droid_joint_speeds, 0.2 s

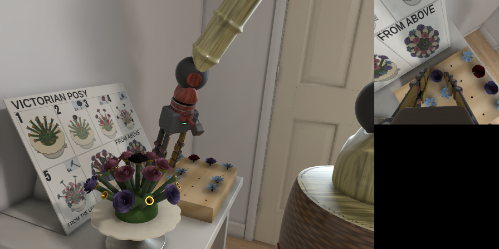R joints 12 -2 45 105 -31 18 60, 515 -149 67, 23 -21 -95, -68 -73 0, 42. Torso joints 132. Base. Camera 368 641 390, 11 -96 -25, -99 -14 7

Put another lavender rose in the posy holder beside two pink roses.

[0.00, 0.00, 0.00, 0.00, 0.00, 0.00, 0.00, 0.75, 0.000, 0.000, 0.000, 0.00]
